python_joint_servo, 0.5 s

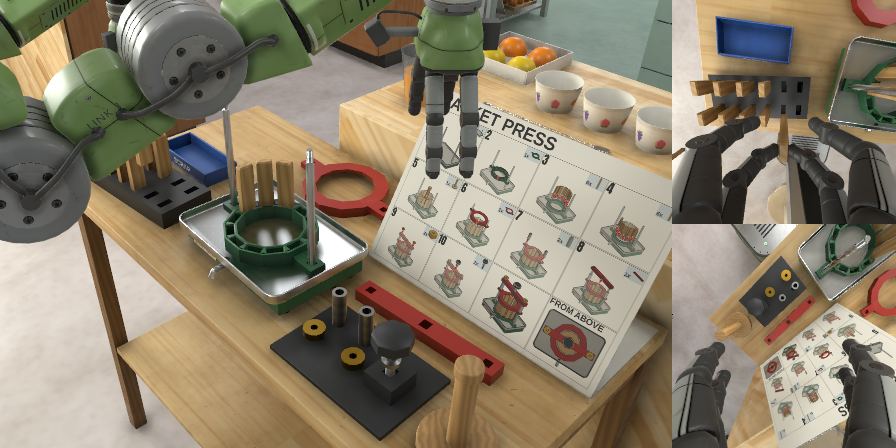R joints 15 21 84 11 113 156 47, 569 -330 344, 0 0 -100, 64 77 0, 126, tips 18 -74 147, 18 74 147, -18 74 147, -18 -74 147. L joints 5 -27 97 39 53 -139 143, 477 231 210, 1 0 -100, 9 -100 0, 53, tips 18 34 147, 18 -34 147, -18 -11 148, -18 11 148. Torso joints 747. Base. Camera -6 -782 728, 55 60 -58, 74 -67 1
right.servo_j([0.267, 0.375, 1.465, 0.184, 1.977, 2.725, 0.829])
right.gripper.move(0.126)
right.move_thumb(0.018, -0.074, 0.147)
right.move_index(0.018, 0.074, 0.147)
right.move_middle(-0.018, 0.074, 0.147)
right.move_ring(-0.018, -0.074, 0.147)
left.servo_j([0.088, -0.470, 1.686, 0.680, 0.930, -2.421, 2.500])
left.gripper.move(0.053)
left.move_thumb(0.018, 0.034, 0.147)
left.move_index(0.018, -0.034, 0.147)
left.move_middle(-0.018, -0.011, 0.148)
left.move_ring(-0.018, 0.011, 0.148)
torso.move(0.747)
base.move(0.000, 0.000, 0.000)

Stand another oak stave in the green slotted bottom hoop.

right.servo_j([0.268, 0.376, 1.462, 0.185, 1.978, 2.724, 0.829])
left.servo_j([-0.027, -0.038, 1.497, 0.495, 1.036, -2.565, 2.344])
left.move_index(0.018, -0.035, 0.147)
left.move_middle(-0.018, 0.007, 0.140)
left.move_ring(-0.018, -0.007, 0.140)
